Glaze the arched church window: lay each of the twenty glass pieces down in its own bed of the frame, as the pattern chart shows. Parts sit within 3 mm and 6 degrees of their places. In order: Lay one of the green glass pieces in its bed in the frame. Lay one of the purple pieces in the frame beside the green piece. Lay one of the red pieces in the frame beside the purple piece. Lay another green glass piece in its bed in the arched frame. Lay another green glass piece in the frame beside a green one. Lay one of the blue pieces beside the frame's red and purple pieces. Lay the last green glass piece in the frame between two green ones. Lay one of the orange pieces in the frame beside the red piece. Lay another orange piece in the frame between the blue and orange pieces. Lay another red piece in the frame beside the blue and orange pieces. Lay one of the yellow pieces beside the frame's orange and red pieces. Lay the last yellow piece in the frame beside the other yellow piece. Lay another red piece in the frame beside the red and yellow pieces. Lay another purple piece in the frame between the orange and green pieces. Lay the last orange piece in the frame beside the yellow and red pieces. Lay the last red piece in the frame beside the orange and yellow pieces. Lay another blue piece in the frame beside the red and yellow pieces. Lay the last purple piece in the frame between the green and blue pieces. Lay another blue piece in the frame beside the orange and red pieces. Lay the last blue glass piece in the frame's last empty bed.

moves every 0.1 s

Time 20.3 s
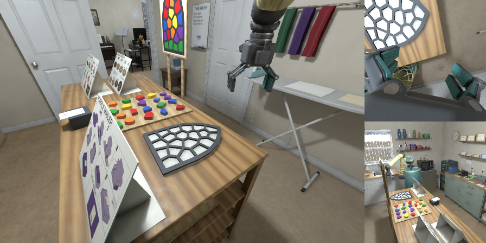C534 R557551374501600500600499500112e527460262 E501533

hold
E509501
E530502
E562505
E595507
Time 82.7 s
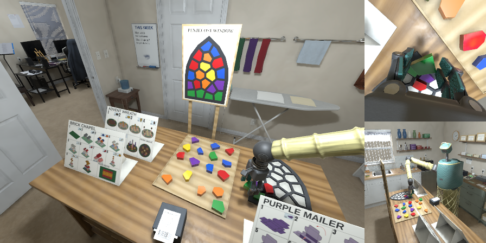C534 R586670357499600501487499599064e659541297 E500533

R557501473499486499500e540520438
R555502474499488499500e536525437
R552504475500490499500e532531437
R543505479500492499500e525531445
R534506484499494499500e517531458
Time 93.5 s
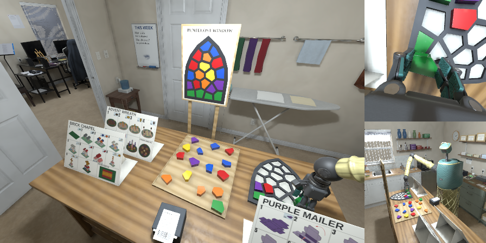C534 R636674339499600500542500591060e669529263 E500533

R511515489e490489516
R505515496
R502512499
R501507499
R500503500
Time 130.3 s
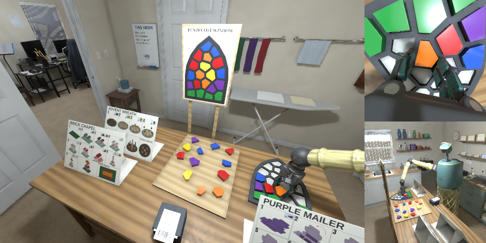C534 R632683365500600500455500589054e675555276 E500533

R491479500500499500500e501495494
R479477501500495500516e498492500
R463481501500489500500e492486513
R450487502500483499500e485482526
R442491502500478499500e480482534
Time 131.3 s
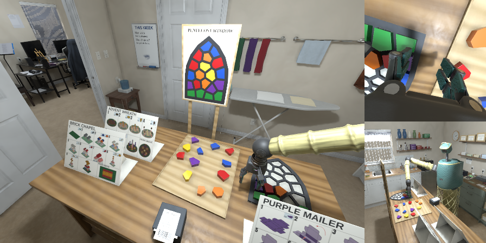C534 R583673366501600500409501541070e655541304 E500533

R438500502500474501500e464494541
R440503501500477501500e463496540
R446506501500482501500e464498536
R455508501500488501500e468502530
R465510501e475505524
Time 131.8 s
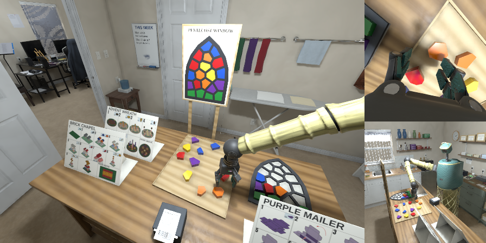C534 R553675367501600500400501504070e635539324 E500533

R477511501500499501500
R489513501
R497511501
R500507500
R500503500
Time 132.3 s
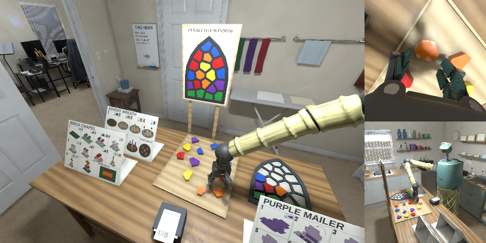C534 R546681367500600500400500503070e628542331 E500533

hold
hold
hold
R501503499
R501507498
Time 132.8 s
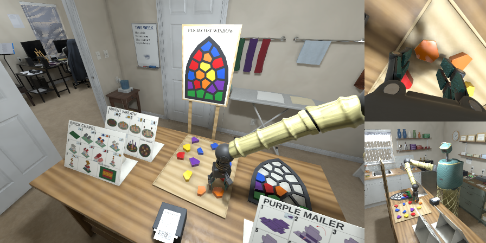C534 R546682367500600500400500503070e628542331 E500533

R500509499
R500509500
R500507500e501507502
R500504499
R500502499
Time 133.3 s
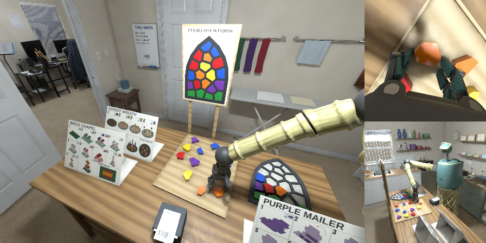C534 R547686367500600500400500503070e628545332 E500533

hold
hold
R499499500500500500478
hold
hold
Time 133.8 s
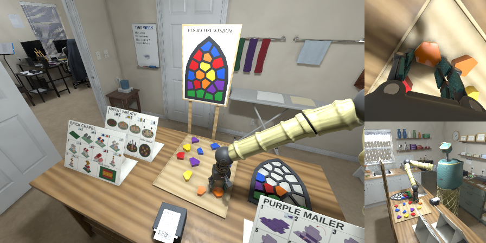C534 R546686367500600500400500503060e628545332 E500533

hold
hold
hold
R500495500
R500488500
R500480500
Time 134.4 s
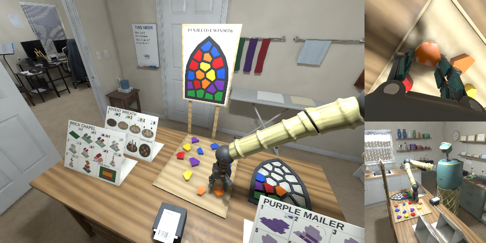C534 R547683366500600500400500503060e628544331 E500533

R503475500e509487488
R517474503500504500500e520489479
R534478506500508500500e528492472
R546484508499513500500e534497468
R552490509499516500500e533501468
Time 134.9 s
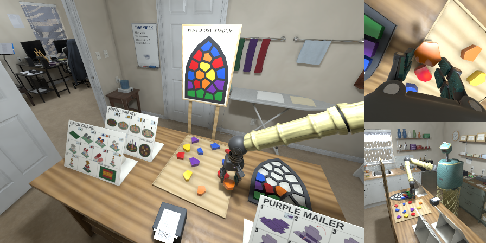C534 R563671370499600500402499518060e641539319 E500533

R554495510500518500500e531502468
R555497510500520499500e529506469
R556499509500522499500e527507470
R557500510500522499500e524508472
R556500511500521499500e522510474
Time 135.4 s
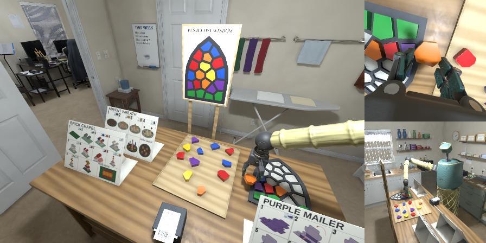C534 R594670376499600500416499555060e657542301 E500533

R556500510500520499500e519511476
R555501510500519499500e516509478
R554504509500516499500e514510481
R548507509500512499500e511511487
R541510508500508499500
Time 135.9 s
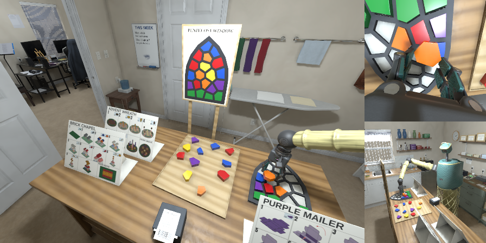C534 R623673381500600500436500577060e666549290 E500533

R529514505
R516516503
R507515502
R501512501
R499508500
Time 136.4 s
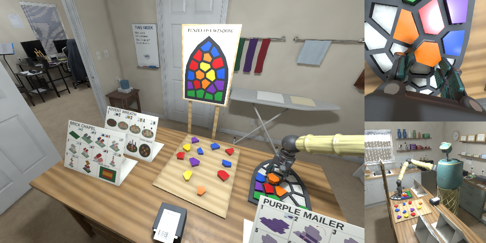C534 R630681382500600500437500578060e667552291 E500533

R499504499
R499501499
R499500500
hold
hold
hold
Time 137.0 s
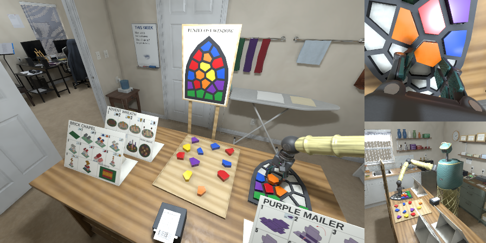C534 R630682382500600500437500578060e667553292 E500533

R499501499
R498502500
R498502500
R499502500
R500503500
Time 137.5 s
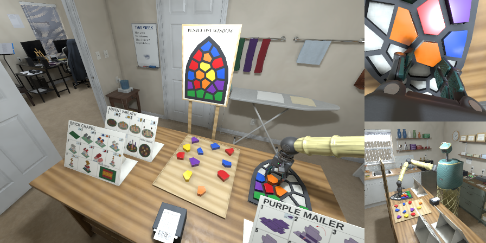C534 R630684382500600500437500578060e666553293 E500533

R500504500e501505500
R499505500
R499505499
hold
hold
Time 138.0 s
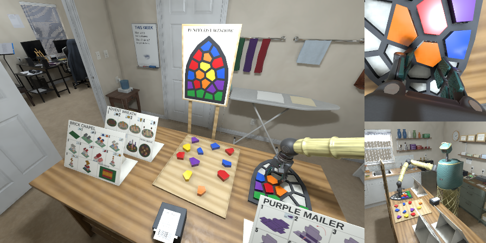C534 R630685382500600500437500578060e666554293 E500533

R499502500500500500510
R499502500500500500506
hold
hold
R500495499
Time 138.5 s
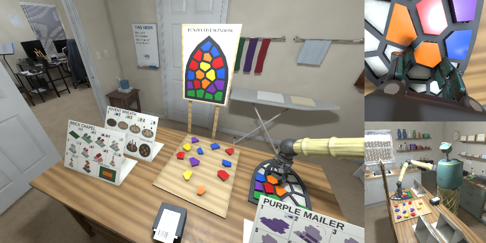C534 R630686382500600500437500578066e666555293 E500533

R500491499
R496485500500501500500
R491479502500502500500
R480476506500506500497
R466479510499513500500e487486516
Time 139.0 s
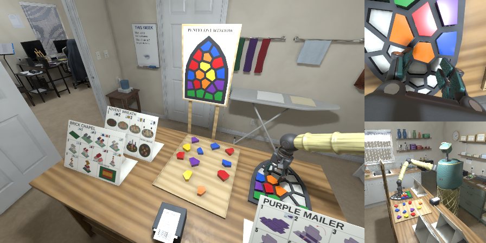C534 R625677383500600501441499581063e665550293 E500533

R453485514499519500500e479484527
R445490516500523500500e471482535
R441493517500527500500e465482539
R440495518500530500500e461484541
R441498517500532500500e459486540
